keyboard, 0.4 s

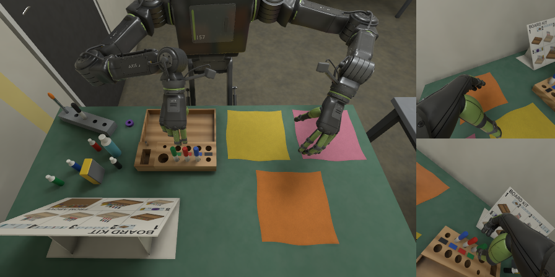R -93 554 351, -1 100 -4, -3 -4 -100, 36, tips 15 21 125, 24 72 125, 6 72 125, -10 40 66, -22 39 60. L 279 557 346, -46 89 3, 8 0 100, 96, tips 15 12 123, 21 -106 124, 4 -106 125, -13 -107 122, -28 -104 102. Base. Camera 760, -2 86 51, 100 2 0

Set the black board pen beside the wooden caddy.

R> a78 r2 w34 L> a1
